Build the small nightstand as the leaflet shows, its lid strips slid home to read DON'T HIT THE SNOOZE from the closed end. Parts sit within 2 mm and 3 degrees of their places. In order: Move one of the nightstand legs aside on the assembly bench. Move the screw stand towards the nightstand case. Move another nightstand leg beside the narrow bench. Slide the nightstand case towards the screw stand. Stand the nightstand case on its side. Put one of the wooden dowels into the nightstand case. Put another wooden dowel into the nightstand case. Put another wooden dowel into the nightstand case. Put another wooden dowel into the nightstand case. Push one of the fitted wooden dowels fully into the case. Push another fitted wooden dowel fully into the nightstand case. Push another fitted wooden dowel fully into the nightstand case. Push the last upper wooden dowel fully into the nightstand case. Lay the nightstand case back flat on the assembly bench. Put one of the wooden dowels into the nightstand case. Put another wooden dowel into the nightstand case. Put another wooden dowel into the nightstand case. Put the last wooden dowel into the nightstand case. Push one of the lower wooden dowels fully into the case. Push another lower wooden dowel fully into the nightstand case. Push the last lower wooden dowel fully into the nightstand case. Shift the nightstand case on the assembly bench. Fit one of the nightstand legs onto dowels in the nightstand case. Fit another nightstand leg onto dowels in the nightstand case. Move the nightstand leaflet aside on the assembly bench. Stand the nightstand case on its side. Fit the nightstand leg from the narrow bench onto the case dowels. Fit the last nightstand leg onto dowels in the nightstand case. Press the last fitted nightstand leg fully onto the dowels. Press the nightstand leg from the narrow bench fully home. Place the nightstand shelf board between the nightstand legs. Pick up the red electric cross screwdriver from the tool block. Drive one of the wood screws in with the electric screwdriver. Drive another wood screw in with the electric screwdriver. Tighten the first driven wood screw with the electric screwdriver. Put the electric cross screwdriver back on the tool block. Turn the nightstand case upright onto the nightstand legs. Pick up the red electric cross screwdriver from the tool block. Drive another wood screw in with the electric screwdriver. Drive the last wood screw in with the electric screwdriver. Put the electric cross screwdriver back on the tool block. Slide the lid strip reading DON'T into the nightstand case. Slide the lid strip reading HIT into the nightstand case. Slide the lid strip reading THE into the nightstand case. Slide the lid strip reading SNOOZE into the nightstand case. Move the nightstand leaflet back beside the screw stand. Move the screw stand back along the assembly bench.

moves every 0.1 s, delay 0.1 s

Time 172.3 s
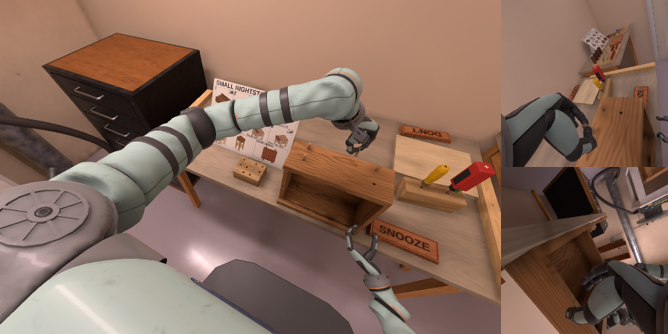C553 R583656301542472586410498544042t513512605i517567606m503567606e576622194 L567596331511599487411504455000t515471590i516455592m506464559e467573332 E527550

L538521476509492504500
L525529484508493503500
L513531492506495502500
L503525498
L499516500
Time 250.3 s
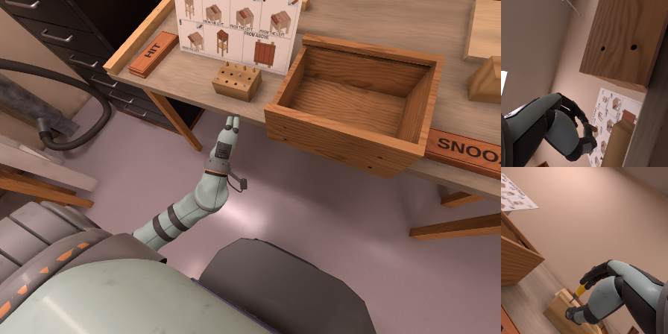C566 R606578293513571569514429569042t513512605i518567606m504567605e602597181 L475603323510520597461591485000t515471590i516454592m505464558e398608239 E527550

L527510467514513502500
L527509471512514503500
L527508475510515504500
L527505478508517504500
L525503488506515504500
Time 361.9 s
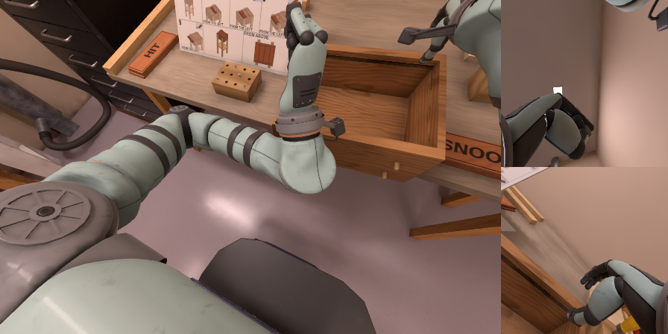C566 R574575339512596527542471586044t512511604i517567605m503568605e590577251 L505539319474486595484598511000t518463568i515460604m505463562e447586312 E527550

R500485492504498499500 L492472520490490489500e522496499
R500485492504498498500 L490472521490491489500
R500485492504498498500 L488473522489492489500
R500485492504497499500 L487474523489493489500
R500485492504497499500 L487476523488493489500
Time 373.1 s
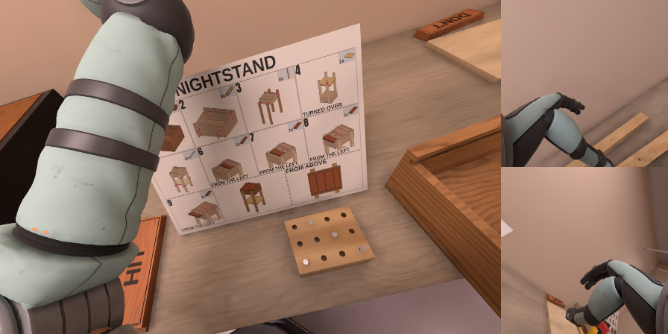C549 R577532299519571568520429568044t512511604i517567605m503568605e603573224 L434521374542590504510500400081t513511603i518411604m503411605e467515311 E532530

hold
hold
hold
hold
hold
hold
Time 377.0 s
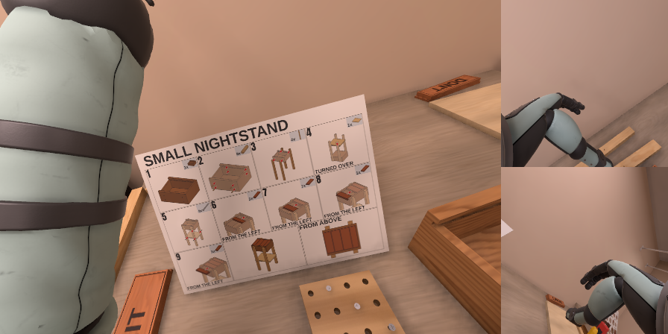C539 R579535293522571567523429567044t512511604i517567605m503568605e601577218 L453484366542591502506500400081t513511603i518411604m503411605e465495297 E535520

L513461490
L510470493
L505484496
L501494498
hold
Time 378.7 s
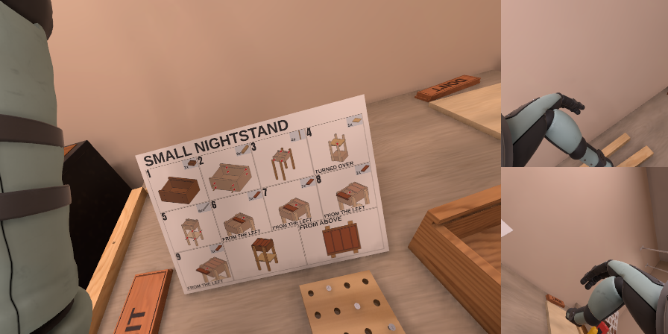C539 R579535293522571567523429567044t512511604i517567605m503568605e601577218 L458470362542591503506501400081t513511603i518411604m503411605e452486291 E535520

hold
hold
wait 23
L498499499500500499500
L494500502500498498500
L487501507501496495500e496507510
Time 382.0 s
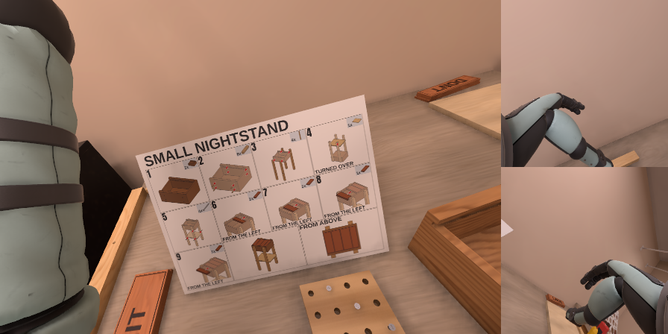C539 R579535294522571567523429567044t512511604i517567605m503568605e601577218 L441471373558579520525506403081t513511603i518411604m503411605e444493300 E535520

L458491508512489492500e476525520
L464488504514491496500e474527518
L474488500514494500500e472528516
L488490497512498503500e471529512
L503497497509502507500e471527510
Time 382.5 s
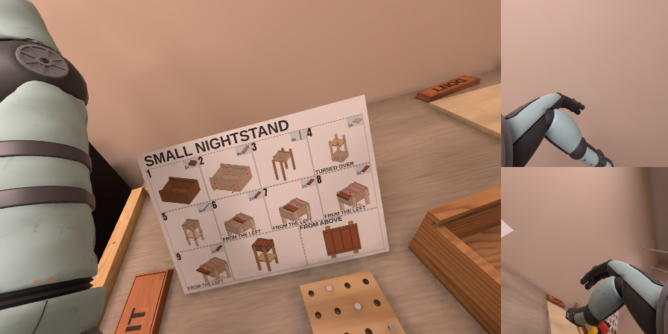C539 R579535294522571567523429567044t512511604i517567605m503568605e602577218 L424466376558569544539525411081t513511603i518411604m503411605e433504308 E535520

L516508498505506510500e470527507
L526520499499509511500e469524502
L531534500493511511500e471521499
L530545501489512510500e473519497
L526551500485511508500e478515496
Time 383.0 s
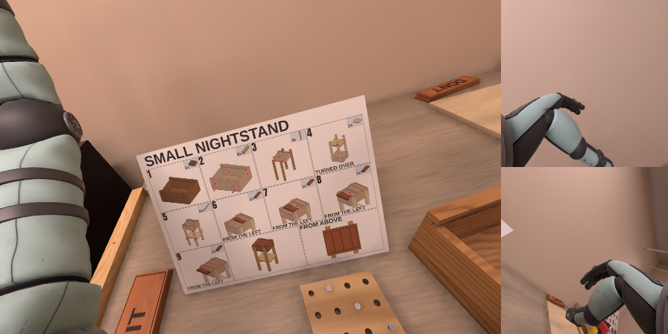C539 R579535294522571567523429567044t512511604i517567605m503568605e602577218 L435478377548579537521530407081t513511603i518411604m503411605e416517310 E535520

L520552497483509506500e481511495
L515548495484507505500e484509495
L509540494486506503500e489506497
L505529494489504502500e493505497
L503516496493502501500e498502499
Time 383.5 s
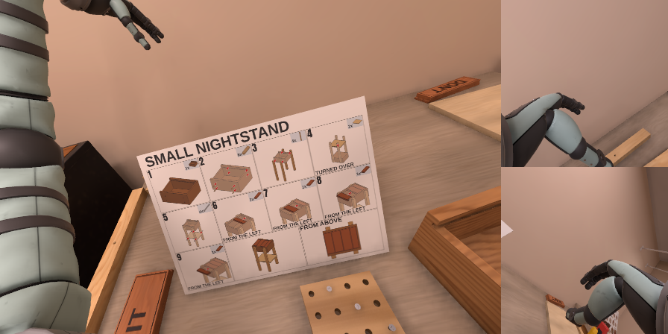C539 R579535294522571567523429567044t512511604i517567605m503568605e602577218 L444506374542591505506503400081t513511603i518411604m503411605e404524306 E535520

L502504498
hold
hold
L500498498
hold
hold
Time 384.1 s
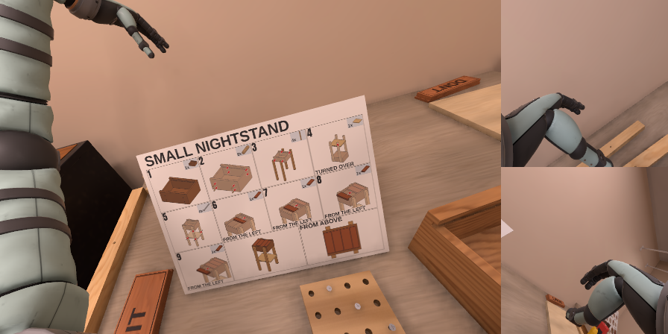C539 R579535294522571567523429567044t512511604i517567605m503568605e602577218 L444508374542591502505500400081t513511603i518411604m503411605e403524306 E535520

hold
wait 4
L500512498t500491501i500504501m500505500
L500528498t500490501i500509501m500510500
L500539498t500491501i500506500m500506500
L500543498i500504500m500506501
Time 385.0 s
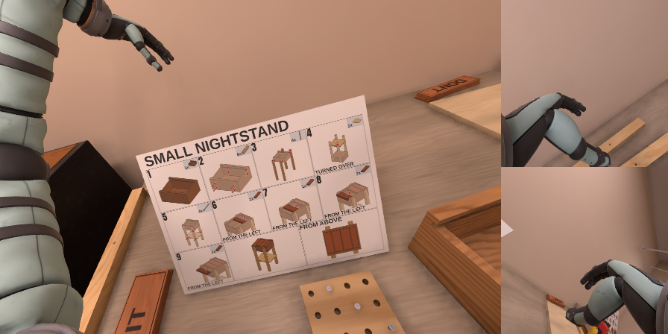C539 R579535294522571567523429567044t512511604i517567605m503568605e602577218 L444519374542591503505501400070t513502604i518419605m504418605e395526300 E535520

L500545498t500497500i500500501m500501500
L500546498t500492501i500503501m500503500
L500546499499501500500t500499500i500502500
L499544499
L499537499t500501500i500497499
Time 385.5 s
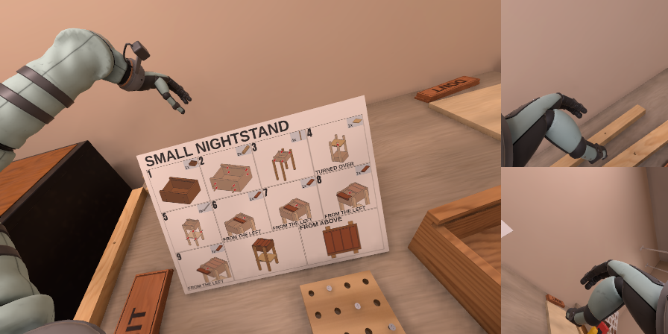C539 R579535294522571567523429567044t512511604i517567605m503568605e602577218 L445543374542591502504500400062t513497605i518422606m504422605e387523290 E535520

L499527498t500502500i500501499
L500513498i500502500
L500502498i500502500
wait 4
L501498499
L501497499
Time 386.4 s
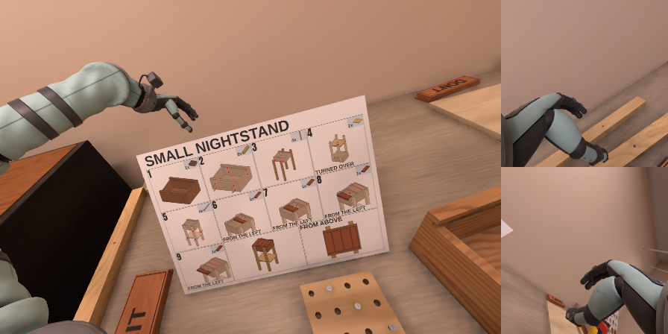C539 R579536294522571567523429567044t512511604i517567605m503568605e602577218 L444553374542591501504500400064t513499605i518423605m504422605e386521287 E535520

hold
hold
hold
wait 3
L500514498
L500531498
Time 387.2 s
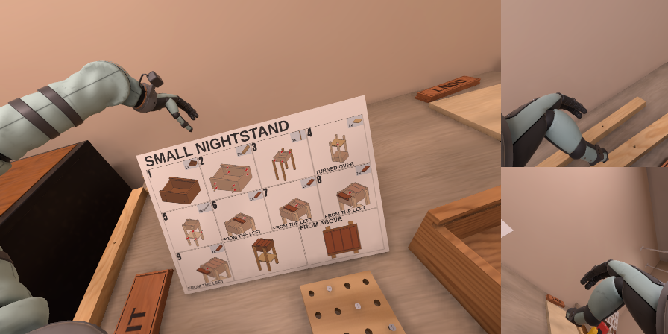C539 R579535294522571567523429567044t512511604i517567605m503568605e602577218 L444553374542591502504500400064t513499605i518423605m504422605e386521288 E535520

L500542499
L500548499
L500549498
L500547497
L500540498
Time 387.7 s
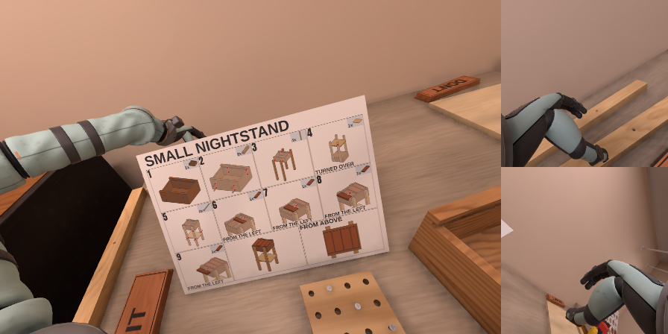C539 R579536294522571567523429567044t512511604i517567605m503568605e602577218 L444579374542591501504500400064t513499605i518423605m504422605e386522289 E535520

L500530498
L500515498
hold
hold
hold
hold
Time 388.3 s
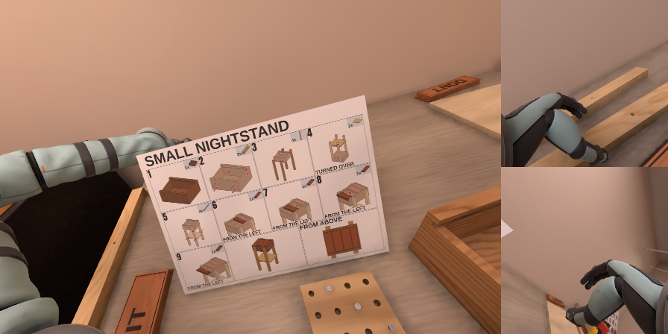C539 R579535294522571567523429567044t512511604i517567605m503568605e602577218 L445590374542591501504500400064t513499605i518423605m504422605e387526292 E535520

hold
L500498499
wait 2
L505510499
L511521499
L511522500
L509517500
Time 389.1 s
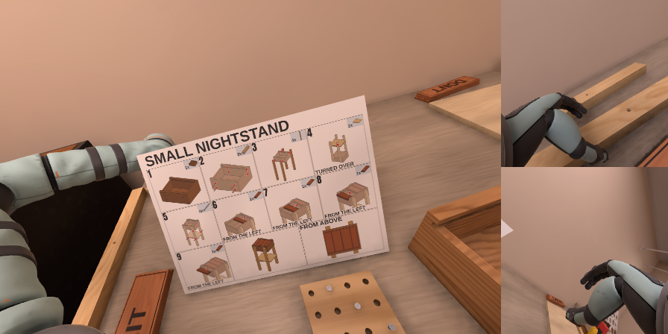C539 R579536294522571567523429567044t512511604i517567605m503568605e602577218 L447596374542591501504499400064t513499605i518423605m504422605e387529294 E535520

L507513499
L506509498
L503504498
hold
hold
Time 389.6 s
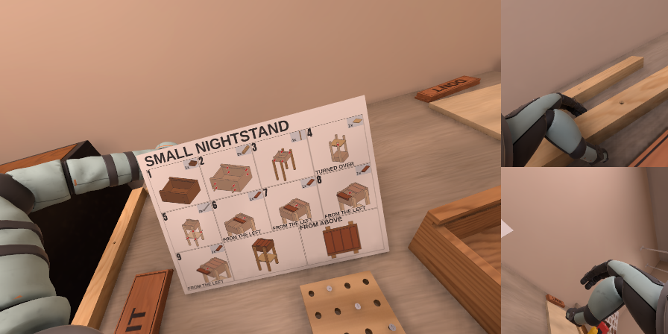C539 R579535294522571567523429567044t512511604i517567605m503568605e602577218 L450603374542591501504500400064t513499605i518423605m504422605e389534297 E535520

hold
Lt500495500i500505500m500505500
hold
Li500505500m500505500
Lt500496500i500505500m500505500
Lt500496500i500505500m500505500
Lt500496500i500505500m500505500
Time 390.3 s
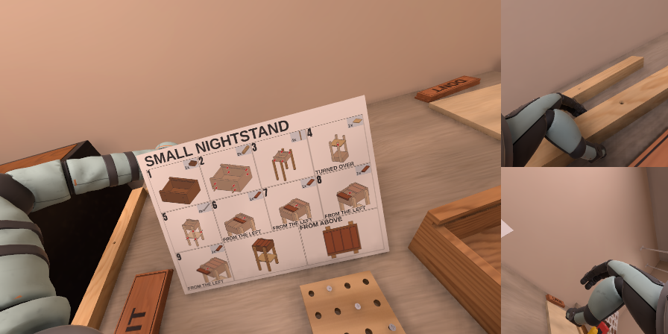C539 R579535294522571567523429567044t512511604i517567605m503568605e602577218 L450603374542591501504500400053t513494605i518429605m504428605e389534297 E535520

Lt500496500i500505500m500505500
Lt500496500i500505500m500505500
Lt500496500i500505500m500505500
Lt500496500i500505500m500505500
Lt500496500i501500500m499500500
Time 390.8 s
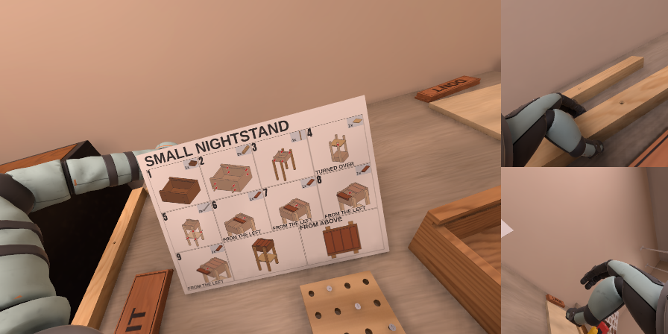C539 R579535294522571567523429567044t512511604i517567605m503568605e602577218 L450603374542591501504500400040t513488605i518436605m504436605e389534297 E535520

Lt500495499i500503499m500501499
Lt501482496i499512497m500506498
Lt502471492i499520495m500511497
Lt503468490i499522494m500512497
Lt503467489i500523493m501512497
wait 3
L501486499
L501475499
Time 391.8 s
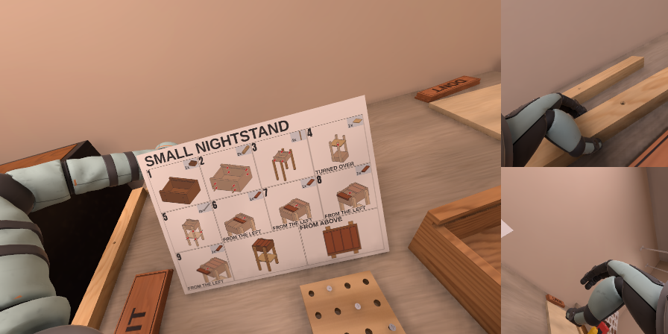C539 R579535294522571567523429567044t512511604i517567605m503568605e602577218 L450603374542591502505500400034t513485604i519439605m504438605e389534297 E535520

L500471498
L499472498
L500481498
Lt505466488m499512496
hold
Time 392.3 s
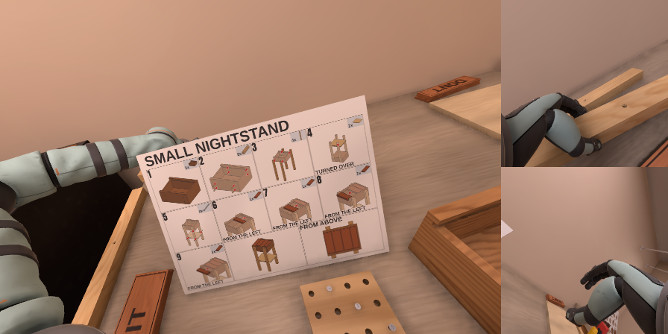C539 R579535294522571567523429567044t512511604i517567605m503568605e602577218 L450591374542591501504500400034t512485604i519440605m504438605e388529294 E535520

hold
hold
hold
Lt506466488
hold
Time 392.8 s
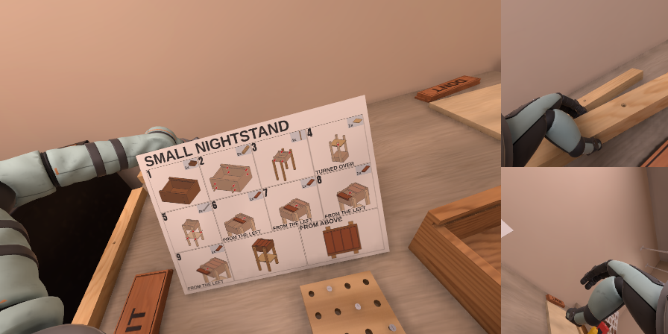C539 R579535294522571567523429567044t512511604i517567605m503568605e602577218 L450591374542591501504500400034t512485604i519439605m503438605e388529294 E535520

hold
L498485509
L497472520498500499500
L497462524497500499500
L497457524497499500500
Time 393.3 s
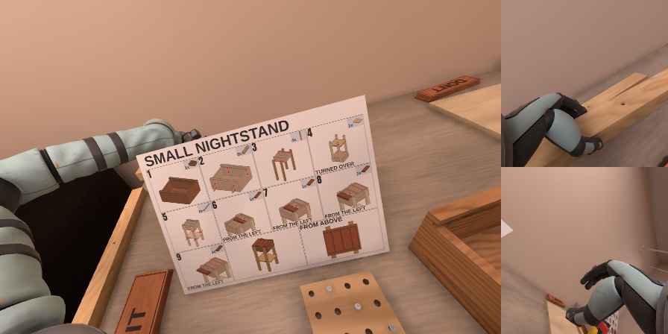C539 R579535294522571567523429567044t512511604i517567605m503568605e602577218 L449584380543590499504497400034t514485605i519439605m503439605e389531297 E535520

L497452520497499500500e514508516
L498449512497500499500e514503514
L500448499498500499500
L501449486
L503451477
